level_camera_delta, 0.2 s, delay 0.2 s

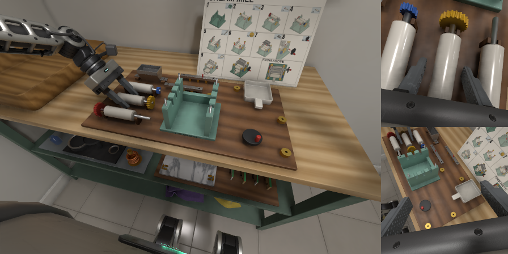R 261 19 249, -52 66 54, 52 -26 81, 110. L -210 329 402, 57 81 -14, -23 0 -97, 56. Base. Head 14 50. Camera 1165, 0 77 64, 100 0 0

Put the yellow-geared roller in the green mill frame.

R500500500 L500500500501500500460 B500500500
